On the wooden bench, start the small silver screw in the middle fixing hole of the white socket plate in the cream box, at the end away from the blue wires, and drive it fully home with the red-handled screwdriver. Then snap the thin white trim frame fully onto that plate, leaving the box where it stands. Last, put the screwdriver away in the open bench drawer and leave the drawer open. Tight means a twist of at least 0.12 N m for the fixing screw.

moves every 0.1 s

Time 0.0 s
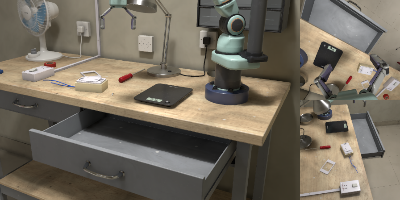C520 R476542541496600494404495472092e542480563

R500500500500500500483
R500501499499501499500
R501502498498504497466
R501504495496508492500
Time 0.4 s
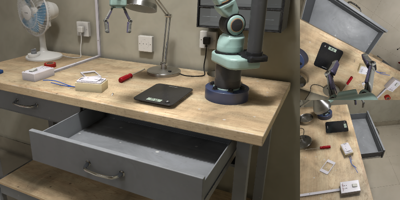C520 R476543541498600493403496474057e541480563

R502506492494513488476
R502509488492518483500
R503512485490523479486
R505514484487526476500
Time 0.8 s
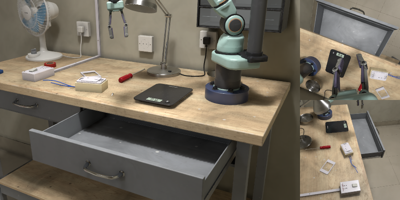C520 R477546537513598484401512492036e534484567

R508516485485528476500
R513520487483528479500
R520524490481529483500
R529530495478527490500
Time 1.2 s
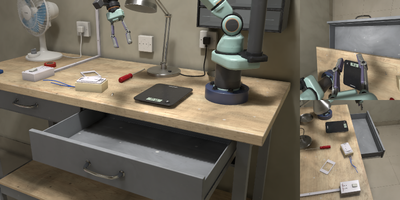C520 R481552534525589461407534517036e527491579

R537535501475526497500
R542539508473522505500
R545542516472518513500
R544544524473514519500
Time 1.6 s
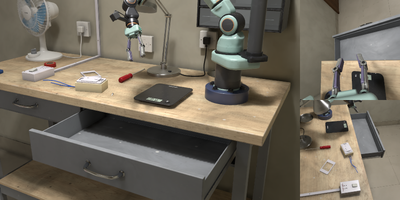C520 R493564536510575434411536527036e534489596

R540545531474510524500
R531545537477508526500
R521545542480505526500
R507544546483503525500
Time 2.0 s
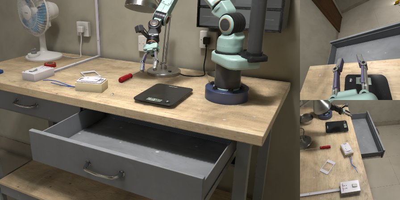C520 R502578547486556418406518528036e540495612

R495544550487501523500
R482542551491500519500
R473540551494499515500
R463536548498500510500
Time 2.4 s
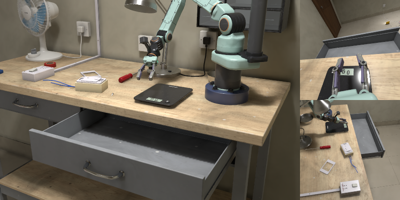C520 R497590562476543413404502527036e540513627

R454532545501500505500
R448529542503501501500
R444526541505502499500
R445523538506502498500
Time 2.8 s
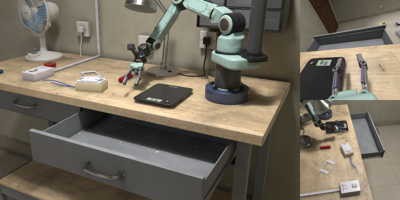C520 R482599575475544414404499528036e536525629

R448521535506502498500
R457517529505502498500
R467513522
R479508514
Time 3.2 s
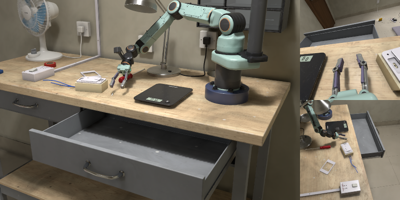C520 R469604584475549417404500529036e531535627

hold
R495502503
R498500501501500500500
hold
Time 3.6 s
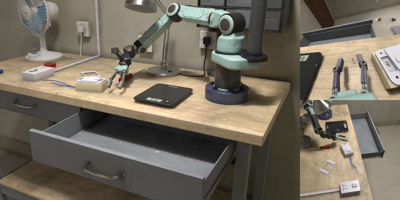C520 R467605585474550417404500529036e530538627

hold
R500501500
R500503500
R500507500
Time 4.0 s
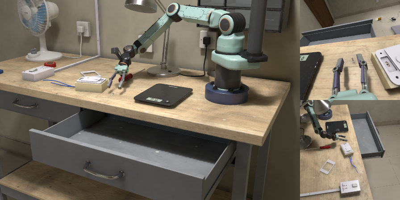C520 R467605585474550417404500529036e530537627

R499511500500499500500
R499515499500498500500
R499515499500497500500
R499513499
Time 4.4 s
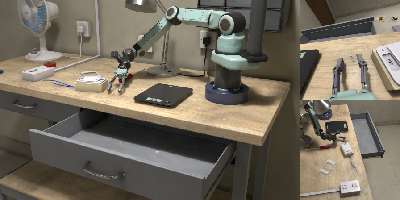C520 R466609585476550417404500527036e529541626

hold
R500504500
hold
hold
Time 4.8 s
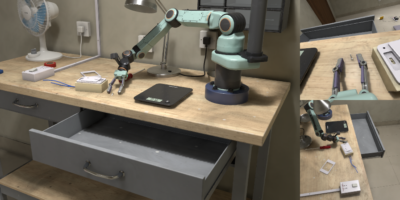C520 R466611585477550417404500527036e529543625

R500500500500500500464
hold
hold
hold
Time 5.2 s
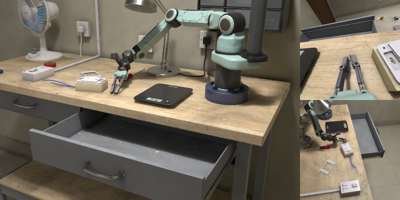C520 R466611585477550417404500527005e529543625

hold
hold
hold
hold
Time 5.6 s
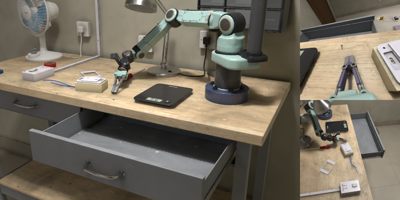C520 R466611585477550417404500527000e529543625

hold
hold
hold
hold
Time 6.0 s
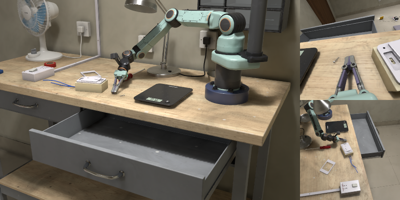C520 R466611585477550417404500527000e529543625

hold
hold
hold
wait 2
R500498500
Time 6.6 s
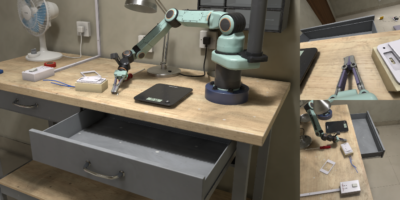C520 R466611585477550417404500527000e529543625

R500495500
R501491500500499500500
R502489501501498499524
R506491501502496499500
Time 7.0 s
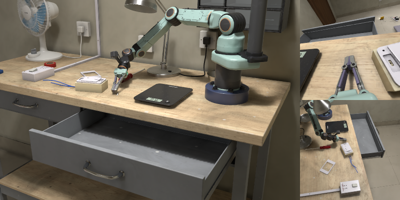C520 R467608585478550417403500526000e529541626

R510493501503494499500
R512497500502494499500
R511498500502494500500
hold
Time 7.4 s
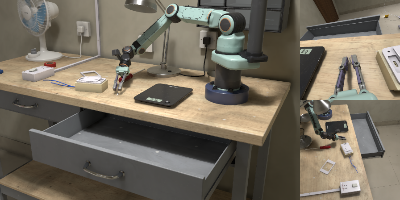C520 R470607585483553417402500520019e529538626

hold
hold
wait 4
R500502500500499500494
R500505500500498500500
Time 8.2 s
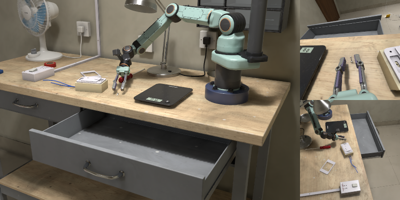C520 R470607585484553417402500519024e529538625

R500508499
R500510499500498499500
R500509499
R500508500
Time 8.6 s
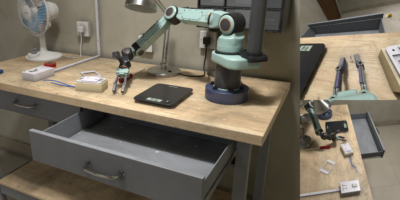C520 R470610585486553416401500516024e528541625

hold
hold
hold
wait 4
R499501499
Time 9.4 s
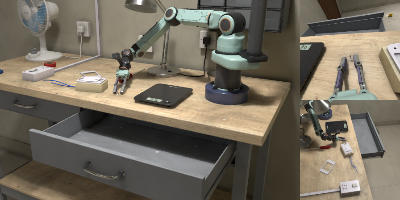C520 R470611585486553416401500516018e528542625

hold
R500501499500500500482
hold
hold
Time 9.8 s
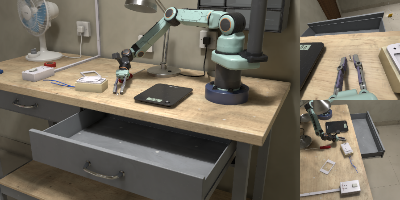C520 R470611585486553416401500516015e528542625

hold
hold
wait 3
R500497500
R500494500
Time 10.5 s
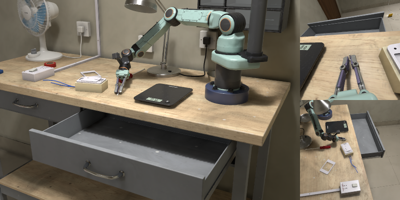C520 R470611585487553416401500516006e528542625

R502488501500499502500
R505484503500498505500
R512483507500497511500
R519484511500495518500
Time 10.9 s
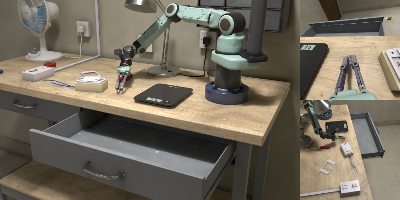C520 R472606586485552416401494514006e529538626

R527489515501493525500
R531493517503491531500
R531495517507492534500
R527495514511493534500
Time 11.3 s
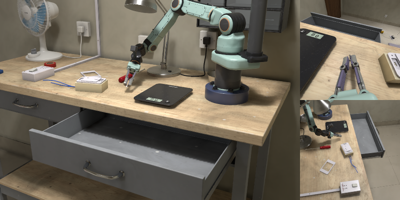C520 R481604591476549416407464505006e535531630

R520493510517497533500
R513492506521500532500
R507490503526503530500
R502490501529505528500
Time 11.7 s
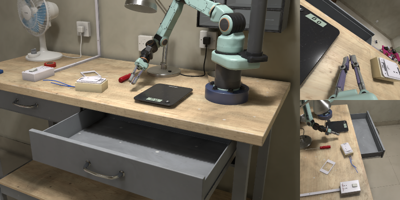C520 R485601593458555428424435494006e538519628

R497489498532506524500
R492488496533507521500
R488487495535508518500
R484487493537509516500
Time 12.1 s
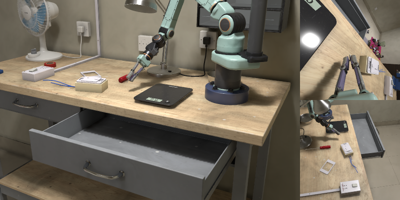C520 R483598591441565452439425475006e538506621

R481486493538509514500
R479487492539509511500
R477486494539507508500
R474486494539505505500
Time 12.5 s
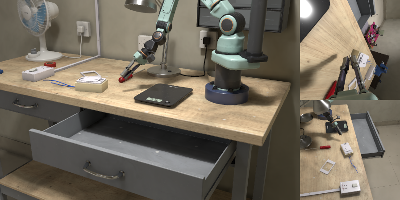C520 R477595589431571486443434451006e533497607

R470486496539502501500
R467486498538499497500
R465487502536495492500
R466490505532491488500
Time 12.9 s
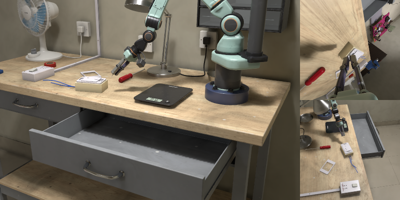C520 R467591589433573512443460428006e528492588

R468494510526486483500
R470498513520482479500
R474502515514479477500
R477506514510479477500
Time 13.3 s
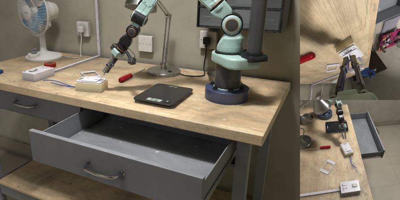C520 R458590592447582518452488413006e525494583

R483508513506482480500
R487510510504486485500
R492509506502491490500
R496509503
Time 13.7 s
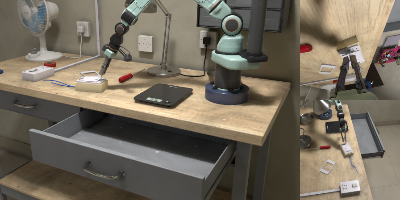C520 R454593595458589515464499407006e521498585

R498506501501498498500
hold
hold
hold
R500502500
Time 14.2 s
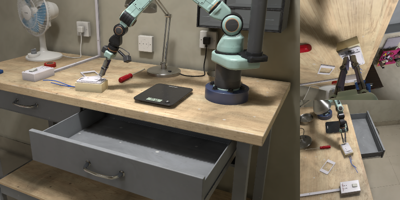C520 R453594595459590516465500406006e520500584

R500505500
R500507500
R500509500
R500509500
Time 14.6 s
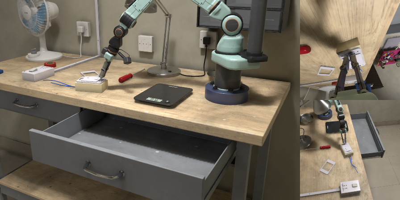C520 R453596595459590516465500406006e520501585

R500508500
R500506500
R500505500
hold
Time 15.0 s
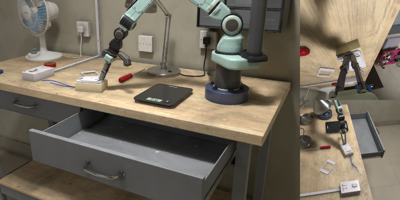C520 R453598596458590516465500406006e519502585

hold
hold
hold
hold
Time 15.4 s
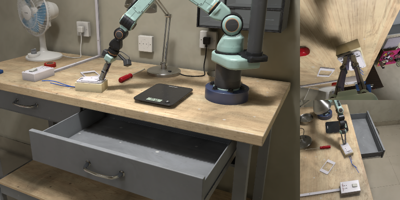C520 R453598595458590516465500406006e519502585

hold
hold
R501502500
R501501500500500499524
hold
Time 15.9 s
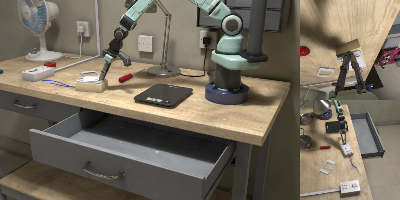C520 R453598595458590516465500406006e519502585

hold
hold
hold
hold
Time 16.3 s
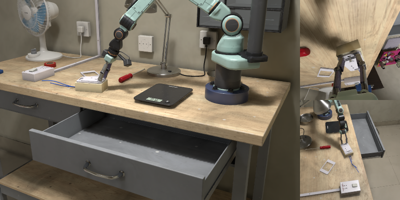C520 R454598596459590516465500406030e519502585

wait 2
R500495500
R500490500500500500507
R501484502501498498500
R502481504502496496515
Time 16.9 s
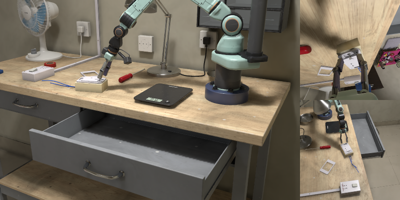C520 R454595596460590516466501406041e520501585

R505482508504492491500
R508486512506488485509
R512494517509483479500
R515502521511479474504
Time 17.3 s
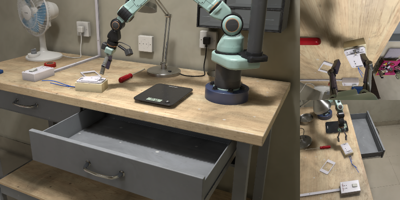C520 R456592599472594517479511403055e521499584

R517507523512476472500
R518510526512475470500
R519511528512475470500
R520512532512474470500
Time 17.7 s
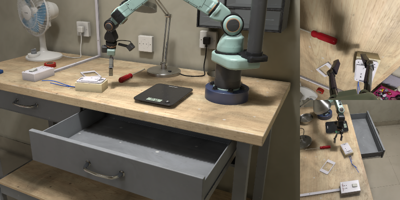C520 R462595607496597525510526404056e517504581

R522512537511474471500
R523512541510474471500
R524511545510475472500
R523510546510475472500
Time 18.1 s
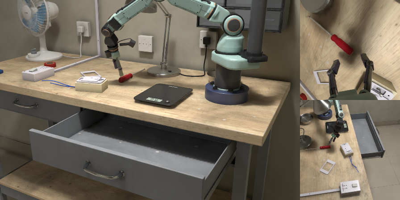C520 R469598620516592537543527414056e512513578

R521508543510475472500
R518506538511475472500
R513504529511475471500
R510503521511476471500
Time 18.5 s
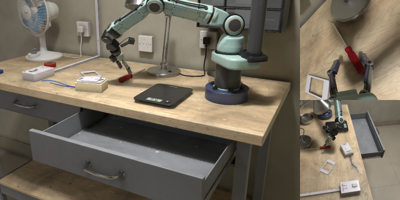C520 R474600631530580552571519432056e508523574

R507502513511478472500
R505501508510480474500
R503500505508484479500
R501500503506489485500
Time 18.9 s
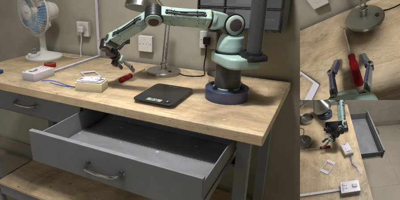C520 R476601634537565567586504449056e506534568

R501500501503493491500
hold
R500500500
hold
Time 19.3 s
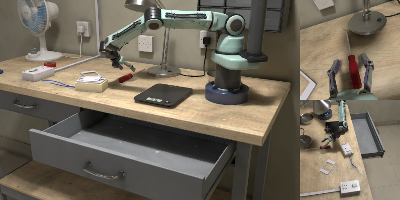C520 R476601634537562569588500453056e506537566

hold
R500504500
R500509500
R500517500
R500522500
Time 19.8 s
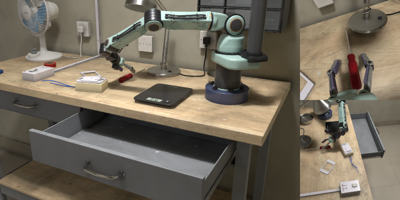C520 R476603634537562569588500453056e506538566

R501523500
R501519500
R500513500
R500507500
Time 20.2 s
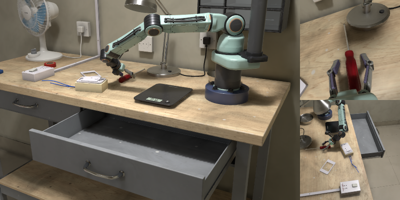C520 R476609634537562569588500453056e506542567

hold
hold
R500500500500500500460
R500500500500500500460
R500500500500501500460
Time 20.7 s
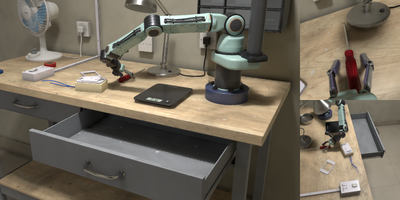C520 R476609634537562569588500453055e506543568

hold
R500500500500500500460
R500500500500500500472
hold
